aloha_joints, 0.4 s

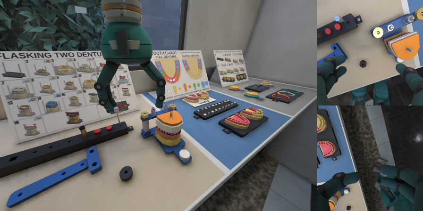R joints 67 100 -49 124 -74 90 22, 333 -360 1041, 0 0 -100, -93 -36 0, 34, tips 0 -27 130, 12 25 130, -12 25 131. L joints 94 44 -78 103 -86 84 -8, 419 56 961, 0 -1 -100, 7 -100 1, 93, tips 0 57 145, 12 -53 147, -12 -53 147. Torso joints 486. Base. Head 0 28. Camera 199 0 1070, 88 0 -47, 0 -100 0
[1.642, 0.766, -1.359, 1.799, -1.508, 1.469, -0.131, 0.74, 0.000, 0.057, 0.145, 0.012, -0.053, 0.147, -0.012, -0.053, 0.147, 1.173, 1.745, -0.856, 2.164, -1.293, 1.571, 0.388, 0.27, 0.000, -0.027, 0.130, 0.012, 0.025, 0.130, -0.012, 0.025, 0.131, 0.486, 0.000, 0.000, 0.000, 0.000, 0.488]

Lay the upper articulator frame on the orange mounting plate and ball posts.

[1.503, 1.058, -1.379, 2.072, -1.582, 1.398, -0.725, 0.50, 0.000, 0.045, 0.145, 0.012, -0.032, 0.132, -0.012, -0.032, 0.132, 1.173, 1.745, -0.856, 2.164, -1.294, 1.572, 0.389, 0.27, 0.000, -0.026, 0.130, 0.012, 0.025, 0.130, -0.012, 0.025, 0.131, 0.486, 0.000, 0.000, 0.000, 0.001, 0.488]
